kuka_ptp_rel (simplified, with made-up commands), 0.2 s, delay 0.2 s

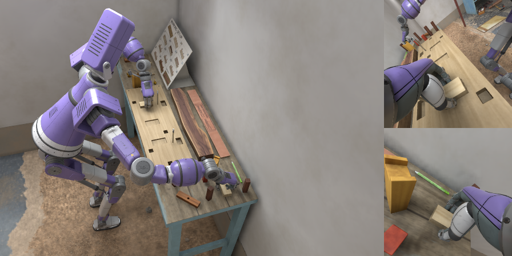R joints 81 68 -51 70 75 -48 2, 586 -508 801, 0 0 -100, 100 -7 0, 52, tips 15 14 124, 24 80 125, 6 80 125, -10 40 66. L joints -25 120 30 128 120 -28 -57, 359 157 819, 0 1 -100, 0 100 1, 34, tips 15 -21 124, 24 -71 125, 6 -71 125, -10 -42 56. Torso joints 343. Base. Camera 56 -1259 2107, 28 64 -72, 94 -33 7

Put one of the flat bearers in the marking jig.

R: GRIP(38.7)
R: SET_thumb({thumb_x 0.1, thumb_y 1.5, thumb_z 0.1})
R: SET_index({index_x 0.0, index_y -2.7, index_z 0.0})
R: SET_middle({middle_x 0.0, middle_y -2.3, middle_z 0.0})
L: GRIP(37.0)
L: SET_thumb({thumb_x -0.9, thumb_y 7.1, thumb_z 1.0})
L: SET_index({index_x 0.0, index_y -4.2, index_z 1.1})
L: SET_middle({middle_x 0.1, middle_y -4.1, middle_z 1.0})
L: SET_ring({ring_x 0.0, ring_y 1.7, ring_z -0.1})
